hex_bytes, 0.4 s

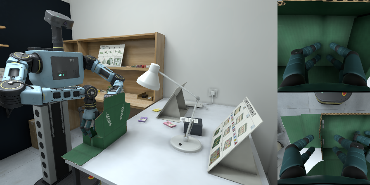R -249 379 759, 1 100 0, 45 -1 89, 49, tips 19 -33 131, 19 33 131, -19 33 131, -19 -33 131. L -169 451 887, 0 100 2, 46 -2 89, 19, tips 19 22 130, 19 -14 129, -19 -15 128, -19 15 129. Base. Camera 1212, 0 21 98, 100 -1 0

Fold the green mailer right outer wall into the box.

92C4BE7F74688168088E08008008008008008008008008008008008008017FC7FF800800800C258008008008007E37FF80080080080080D808800800800
